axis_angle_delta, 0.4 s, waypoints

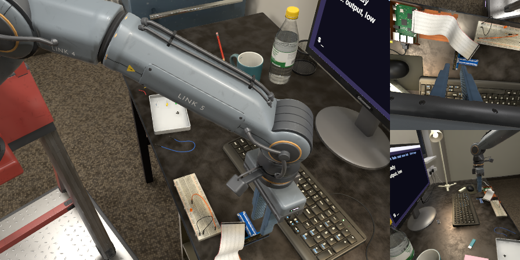R 632 403 86, -1 0 -100, -95 30 1, 26. Camera 824 65 750, -53 44 -73, 65 76 -1

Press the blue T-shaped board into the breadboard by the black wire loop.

position: 0.1 0.1 -2.7; rotation: -0.17 -0.99 -0.01 0.4
